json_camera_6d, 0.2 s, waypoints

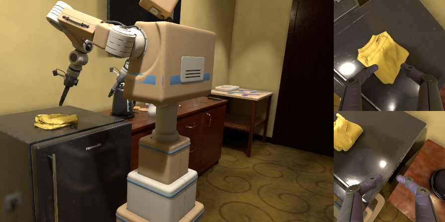R -329 -99 1528, -58 80 18, 1 -22 98, 33, tips 0 -25 146, 0 24 146. L -522 -52 1292, -45 84 29, -19 -41 89, 50, tips 0 34 146, 0 -33 146. Base. Camera 1232, 5 -97 -22
{"right": {"position": [-0.329, -0.099, 1.528], "rotation": [-0.818, -0.564, -0.115, 0.011, -0.215, 0.977], "gripper": 0.033, "thumb": [0.000, -0.025, 0.146], "index": [0.000, 0.024, 0.146]}, "left": {"position": [-0.522, -0.052, 1.292], "rotation": [-0.873, -0.345, -0.345, -0.191, -0.410, 0.892], "gripper": 0.050, "thumb": [0.000, 0.034, 0.146], "index": [0.000, -0.033, 0.146]}, "base": [0.000, 0.000, 0.000]}

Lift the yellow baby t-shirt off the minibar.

{"right": {"position": [-0.329, -0.099, 1.529], "rotation": [-0.818, -0.564, -0.115, 0.011, -0.215, 0.977], "gripper": 0.032, "thumb": [0.000, -0.025, 0.146], "index": [0.000, 0.024, 0.146]}, "left": {"position": [-0.512, -0.052, 1.297], "rotation": [-0.889, -0.408, -0.209, -0.049, -0.370, 0.928], "gripper": 0.050, "thumb": [0.000, 0.034, 0.146], "index": [0.000, -0.033, 0.146]}, "base": [0.000, 0.000, 0.000]}
